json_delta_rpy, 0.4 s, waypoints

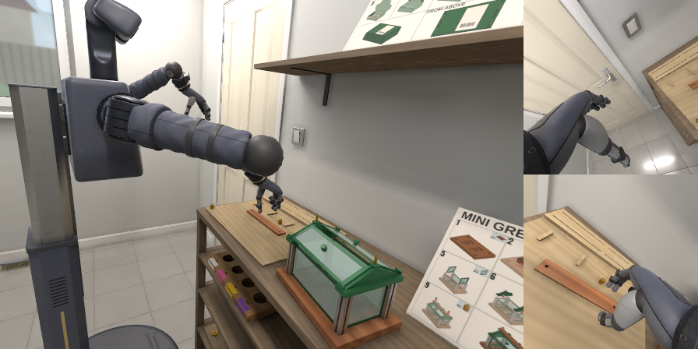R 541 -208 91, 1 0 -100, 99 -10 1, 48, tips 15 15 124, 24 78 125, 7 78 125, -10 40 66, -22 40 59. L 456 259 389, 0 0 -100, -100 0 0, 96, tips 15 12 123, 21 -106 124, 4 -106 125, -13 -107 122, -28 -104 102. Base. Camera -79 -930 484, 60 75 -26, 79 -61 8

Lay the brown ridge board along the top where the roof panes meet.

{"right": {"position": {"x": 26.7, "y": 39.9, "z": -32.7}, "rotation": {"roll": 0.3, "pitch": 2.0, "yaw": 1.0}, "thumb": {"thumb_x": 0.0, "thumb_y": 0.6, "thumb_z": -0.5}, "index": {"index_x": 0.0, "index_y": 0.2, "index_z": 0.0}, "ring": {"ring_x": -0.1, "ring_y": 0.0, "ring_z": 0.0}, "little": {"little_x": -0.1, "little_y": 0.1, "little_z": -0.5}}, "left": {"position": {"x": -0.1, "y": 0.2, "z": -0.2}, "rotation": {"roll": -0.1, "pitch": 0.0, "yaw": 0.0}}}
